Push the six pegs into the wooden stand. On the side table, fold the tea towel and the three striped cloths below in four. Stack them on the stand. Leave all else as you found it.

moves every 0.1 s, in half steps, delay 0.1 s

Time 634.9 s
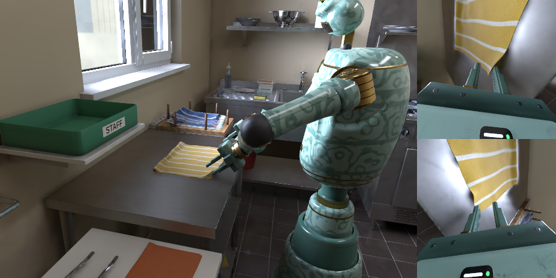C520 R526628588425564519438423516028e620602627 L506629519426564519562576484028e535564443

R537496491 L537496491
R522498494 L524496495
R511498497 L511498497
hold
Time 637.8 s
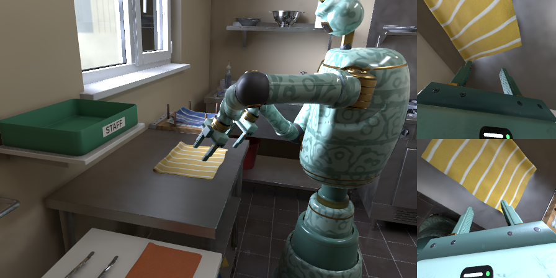C520 R526614560448584514453458578062e605610581 L494612518448585514547541422063e530535445

R488500472490516496500e484490471 L478500506491516497500
R494498486496508499500e483494503 L490498502496508499500
R500498497499504501504e484494526 L499498501499504499503
R495500487496510499500e483492503 L489498506496510499500
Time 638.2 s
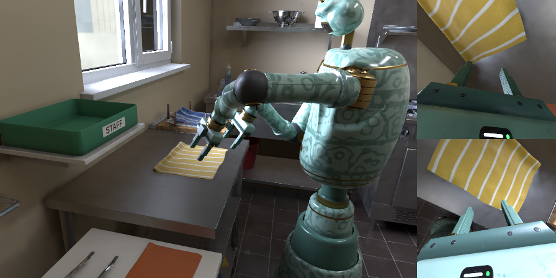C520 R524614555451586514459463584067e602609578 L491612519451586514541537416066e529535446

R487502471490518496500 L475500509491518497500
R487500473490514496500e480488483 L478500506491516497500
R494498489496506499500e476488522
Re474488544 L500498503
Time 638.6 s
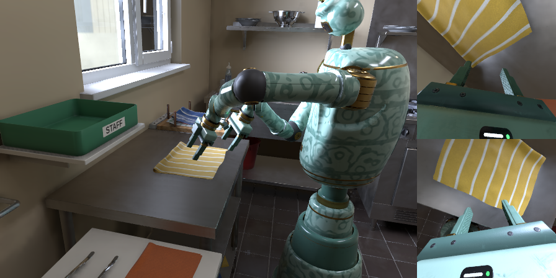C520 R522614551454588514467469589066e598606577 L486612520454588514533531411066e529534449

R500500497499502499503e474486536 L497498503499502499503
R488500480493512496500e475484501 L482500507494512497500
R478502465487522496503e473482474 L466502512490522496503
R475502460486526495500e474480461 L461504515486526495500
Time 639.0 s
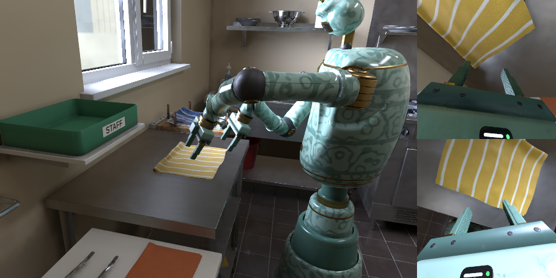C520 R520614548456589514473472592073e592603582 L484613522456589514527528408072e529534450

R472500460486526495503 L461502518486528495503
R472500460487526496500 L461502518487526496500e494506538
R471502458487526496503 L458504518487526496503e494510544
R466502457484526496500e467464477 L457506519487526496500e495518548
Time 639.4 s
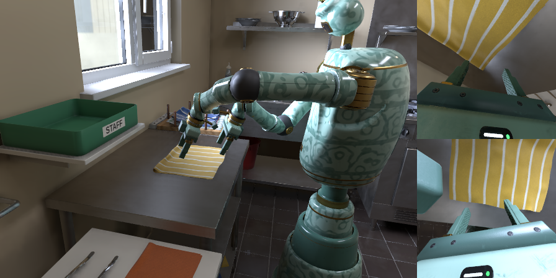C520 R514615539463592513491482598079e586598573 L475614525462592512509517402078e527536458

R465504458484526496503e460458490 L457508522487526496503e498524554
R467504460487524496500e459454491 L455508524487526496500
R467506460487524496500e460452490 L455510524487526496503
R468504461486522497500e463452490 L459510522489524497500
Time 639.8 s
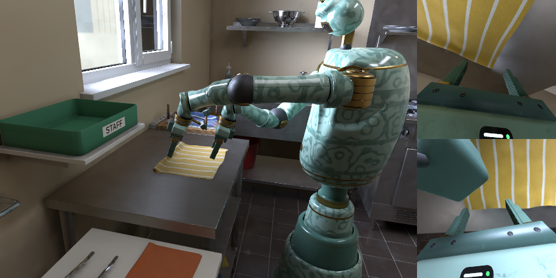C520 R506616531468594511510492599082e578589568 L465616530468594510490507401084e527541470

R472504468489518497504e470456491 L465510519490520499500
R480502475491514497500e477462492 L472506515493516499500
R485502483493510499500e486474495 L482504510494510500500
R493500490 L493502504
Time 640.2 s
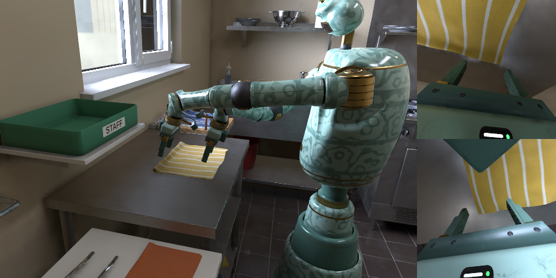C520 R501617524472596508524498597086e571579566 L458618534472596508476501403084e530548486

L499502501499502501500
hold
hold
B500498500
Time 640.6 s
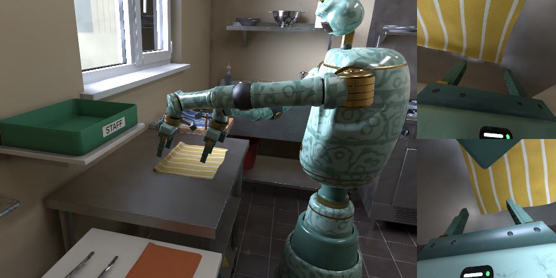C520 R500618523472596507524500597086e570578565 L457619534472596507475500403084e531549490

B500490500
B500476500
B500463499
L504496510 B500454499
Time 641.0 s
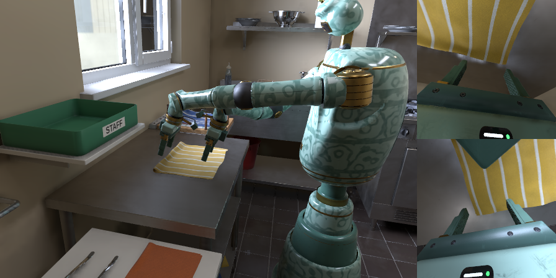C520 R502618530472596508524499597086e571578570 L459619540472596508475500403084e532549495

B500451499
B500453499
B500460499
B500471500
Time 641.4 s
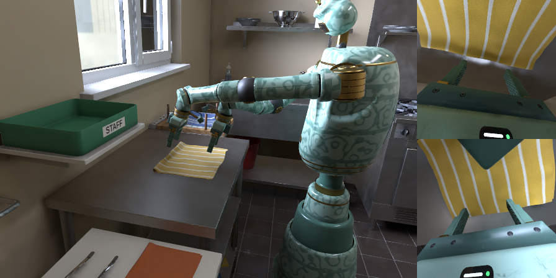C520 R507617551472596507525500597086e577578590 L464618562472596507475500403084e537549515

B500485500
hold
hold
hold
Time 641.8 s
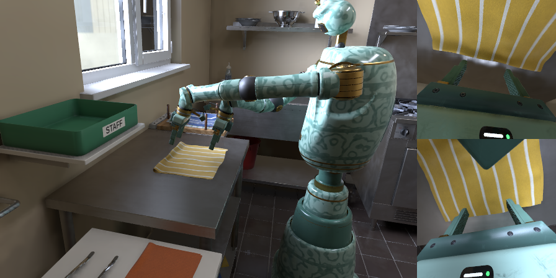C520 R508618556472596507525500597086e579578598 L466618567472596507475500403084e539549522

hold
hold
hold
hold
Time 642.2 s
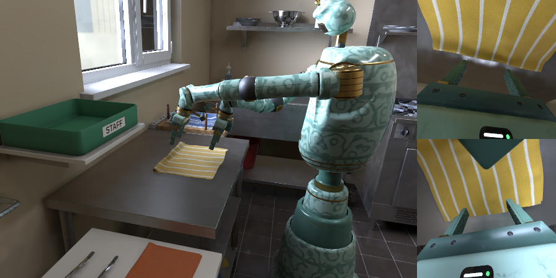C520 R508617556472596507525500597086e579578598 L466618567472596507475500403084e539549522

hold
hold
R500502500e504508493 L500502500
R500516500e510528484 L501516499e496514496
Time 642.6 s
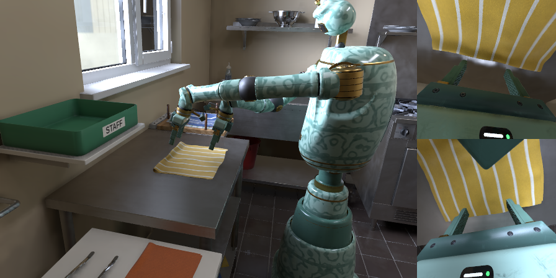C520 R508617556472596507525500597086e579578597 L466618567472596507475500403084e539549522

R503534500e507544487 L500534500e490528490
R500542500e501550496 L500544500e486536486
R500540500e497550500 L500540500e484534482
R501528499e494544500 L501526499e483524478
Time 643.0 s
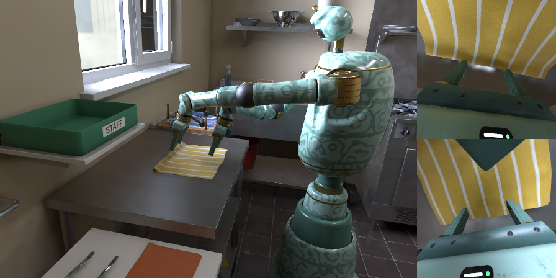C520 R508625556472596507525500597086e580586595 L466626567472596507475500403084e537555520

R503510500e497524500 Le488510483
Re499506499 L503498500
hold
hold
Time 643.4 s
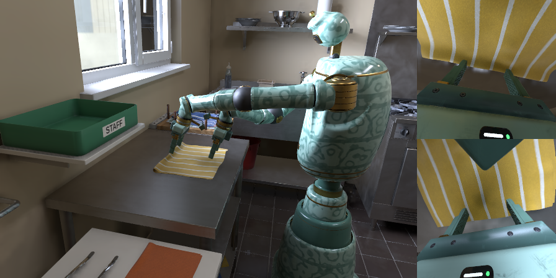C520 R508627556472596507525500597086e579591595 L466628567471596507475500403084e535557517

R500500500 L500500500
hold
R501502499 L500504494
R501508499e497500509 L500510489
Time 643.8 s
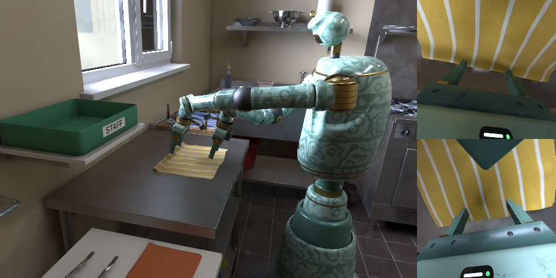C520 R508628556472596507525500597086e579591595 L466628567472596507475500403084e535557517

R501518499e495500514 L500516486
R500524500e495500514 L500522486
R501526501e495498514 L500526489500498500500
R503526500e493496516 L500528494
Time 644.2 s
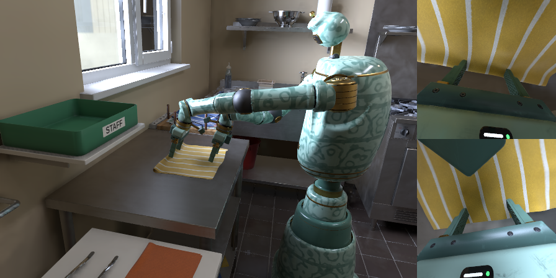C520 R508631556472596508525500597086e578591597 L465632564472596507475500403084e535559515

R501522499 L500522500500500500500
R501516501 L501516501
hold
hold
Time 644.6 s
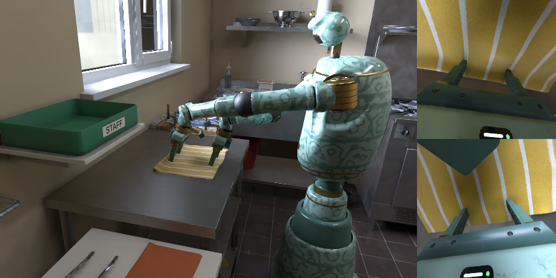C520 R508635556472596508525500597085e578591599 L465636564472596507475500403084e536562517

R500504500
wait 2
R500506500 L500506500
R500506500500500500492 L500506500500500500492
hold
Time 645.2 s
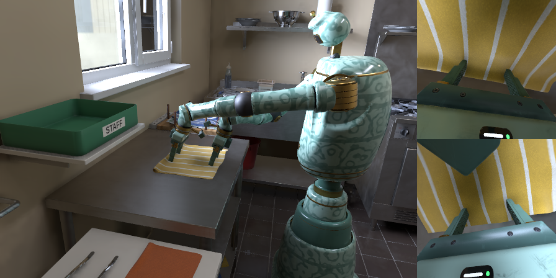C520 R508636556471596508525499597086e578591599 L465636564471596507475500403083e536563517

R500506500499500499492 L500508500501500499492
hold
R501506501500500500492 L501506499500500500492
hold
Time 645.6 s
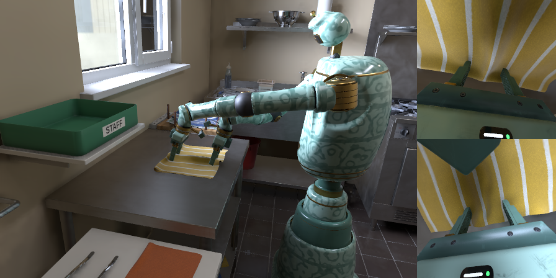C520 R508636556472596508525500597062e578591599 L465636564471596507475500403060e536563518

R500506500499500499492 L503508500501500499492
hold
R500506500500500500492 L500508500499500499492
R500506500500500500500
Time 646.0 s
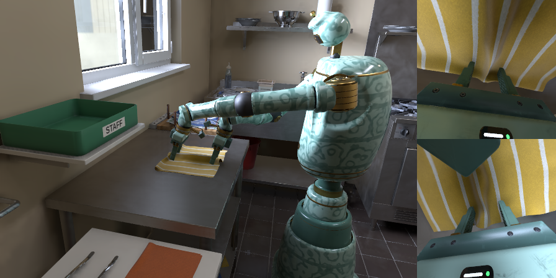C520 R508636556472596507525500597046e578591599 L465636564471596507475500403044e536563517

R500506500499500499492 L500506500501500499492
hold
R500506500500500500492 L501506499500500500492
hold
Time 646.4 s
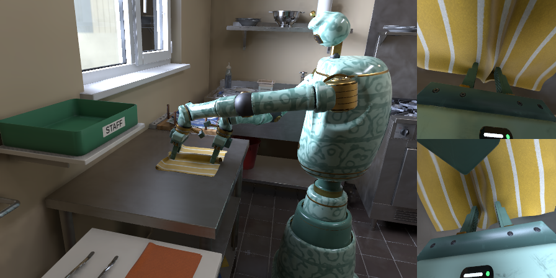C520 R508636556472596507525500597030e578591599 L465636564472596507475500403029e536563518

R501506501500500500492 L500508500500500500492
hold
R500506500499500499492 L501506499500500500492
hold
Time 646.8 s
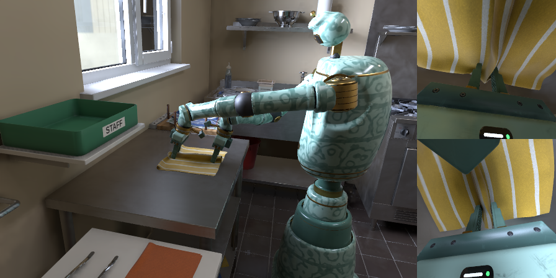C520 R508635556471595508524500597015e578591599 L465636564471596507475500403015e536563517

R500506500500500500493 L500508500499500499494
hold
R501506501500500497497 L501506501501500499497
hold
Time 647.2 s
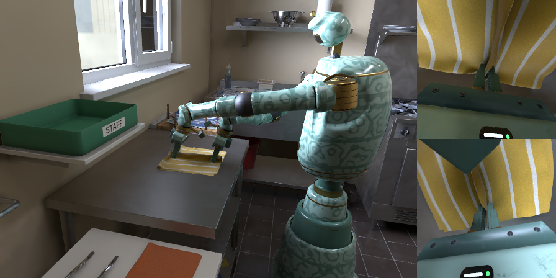C520 R508635556471595507524500597005e578591599 L465636564472596507475499403004e536563518

R501506501500500500497 L500506500500500500497
R501506501
hold
hold
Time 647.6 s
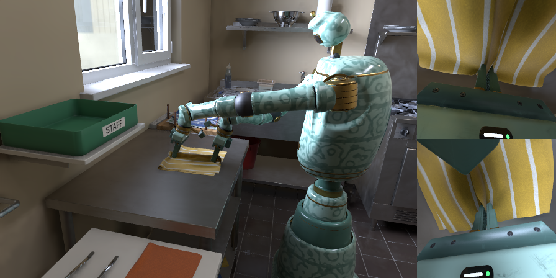C520 R508635556471595507525500597004e578591599 L465636564472596507475500403003e536563518

R501494501e493492507 L500494500
R501478501e486484512 L500478500
R500458500e487482507 L501458499
R504446498e486480506 L504444498
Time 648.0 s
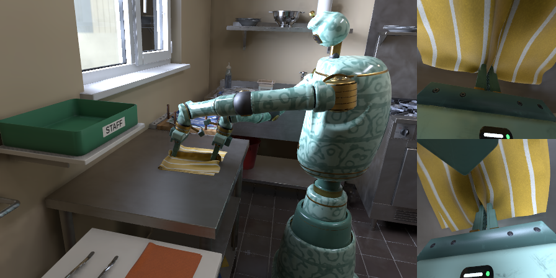C520 R508632556471595508525500597004e577590601 L465634564472596507475500403003e535561516

R504442498e483476509 L504440498
R504444498499500499500e483476509 L504442498
R506444497496500499500e483474515 L506442497494500500500
R510442493493500502500e483474517 L510442496493500502500
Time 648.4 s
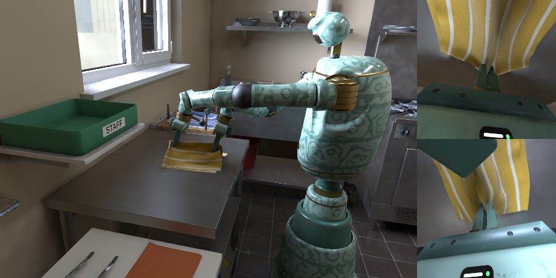C520 R509620555471596506525501597004e573585603 L466621563471596507475499403003e533554511

R514444491493500502500e483472520 L515442493492500503500
R518446490492500500500e485474519 L518444490490500502500
R521448484492500500500e486474514 L521446490490500502500
R521450481490500502500e485470516 L524448487490500502500
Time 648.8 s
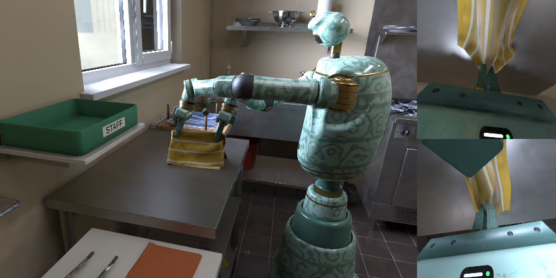C520 R512608553470595501524507597004e570579607 L469609562470595501475493403003e533545508

R525456474490500502500e489474509 L526454478487500502500
R526460464487500502500 L528460468487500502500
R526466456487500502500 L527466460487500502500
R524472451487500502500e495484487 L526470453487500502500
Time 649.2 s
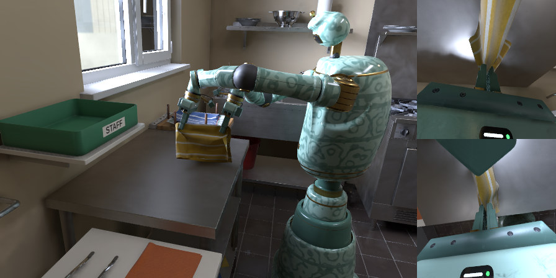C520 R517599547468594493524515596004e568574609 L474600557468594493475485404003e533537503

R524476451487500502500e493478493 L526474450487498502500
R529480453484500502500 L527478451486498503500
R530484460479500505500 L529486458479500505500
R529492467475500506500 L529490467473500505500e509470503
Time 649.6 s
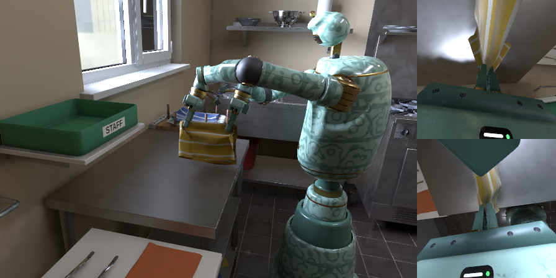C520 R522594536466593484524526594004e567571606 L479595546465592484476475406003e534530494

R525498477472500506500 L526496475472500506500e505474521
R524502481472500506500 L524500481469500506500
R519504483470500508500 L519504483469500506500
R518506484470500508500 L518506484470500508500
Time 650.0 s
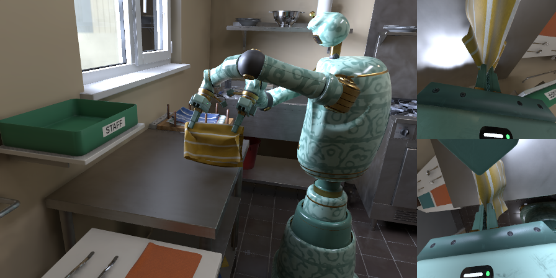C520 R527594531461585465522545586004e569579610 L485595541461585466477455414003e536525497

R517510488472500506500 L517510488472500506500
R514512491476500505500 L514512491475498506500
R510512493482498505500 L508512494480498506500
R506510494487500505500 L506510494486500503500
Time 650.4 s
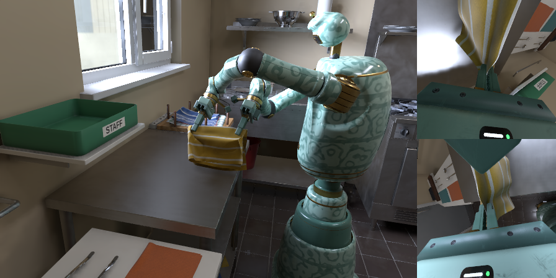C520 R530596528457575450520562576004e575590614 L488597539457575450481438424003e536524504

R504506498493500502500 L503504497493500502500e497510506
R503502500
hold
L501500501499502501500
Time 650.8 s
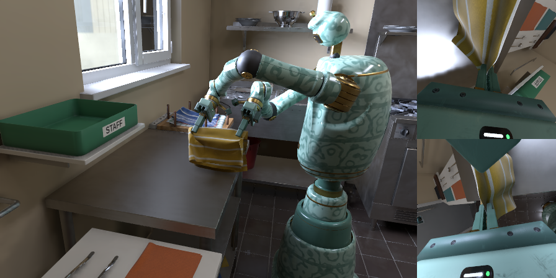C520 R531597528456573447519565573004e577593616 L488598538457572446482435427003e536526507

hold
hold
L501498499
hold
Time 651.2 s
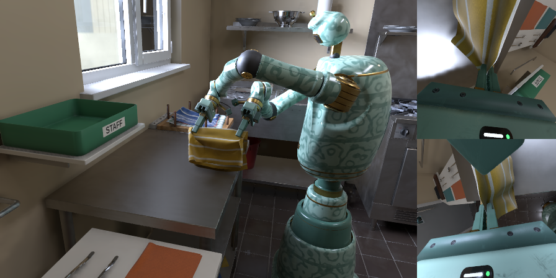C520 R531598528456573447519565573004e577593616 L488598538456572446481434427003e536526507

hold
hold
hold
hold
hold
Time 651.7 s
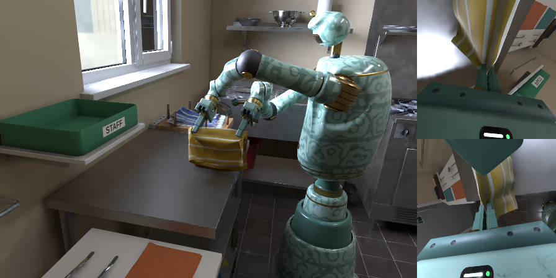C520 R531598528456573447519565573004e577593616 L488598538456572446481434427003e536526507

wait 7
R501498499499500501500
hold
hold
R501500501
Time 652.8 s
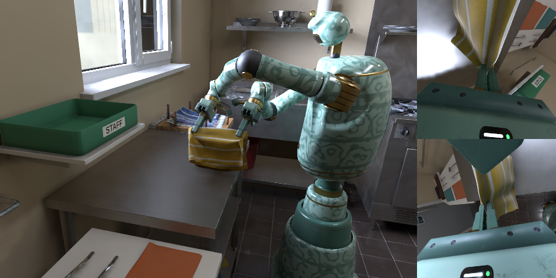C520 R531597528456572446518566573004e577593616 L488598538456572446481434427003e536526507

hold
hold
hold
hold
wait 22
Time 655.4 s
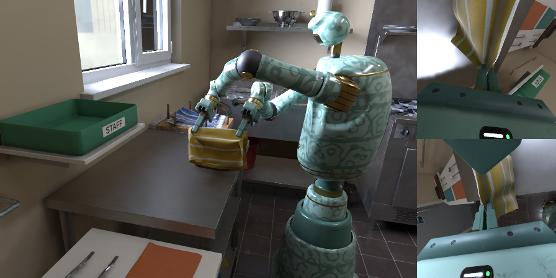C520 R531598528456572447518566573004e578594616 L488598538456572446481434427003e536526507

hold
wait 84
R500500497493500502500 L500500497493500502500
R498502493486500503500 L500502494486500503500e496514516
R498502490478500506500e507514504 L498504490478500506500e496526521
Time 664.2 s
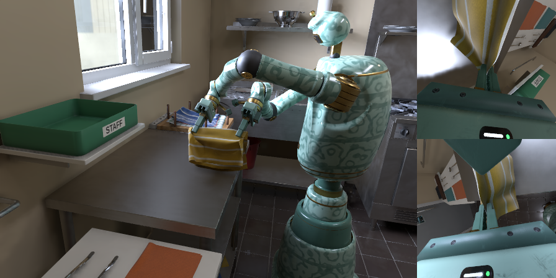C520 R531598528456571445518567572004e578594616 L488598538456571445482433428003e536526508

R498504490472500506500e533540515 L497504489472500506500e496530527
R498504490468500508500 L497502489470500508500e498530528
R500504489468500508500 L500504489470500508500
R500502489470500508500 L498504487469500509500
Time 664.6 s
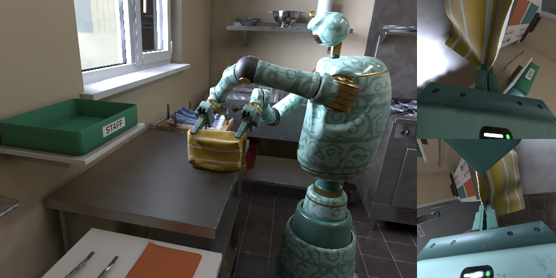C520 R530599525453557433515580558004e584602619 L487599536453558433485420442003e535532513

R500502489470500508500 L497504489470500508500e502528535
R498504490473500508500 L498502490472500506500e501534523
R498504490476500508500 L498500490478500506500
R500500494482500505500 L500500494482502505500
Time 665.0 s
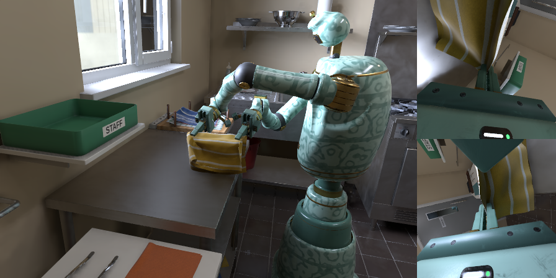C520 R529600523450539423510591540004e592609620 L487600533450539422490409461003e535538519

R501500496486500503500 L501502496486500503500
hold
R500500500497500500500
hold
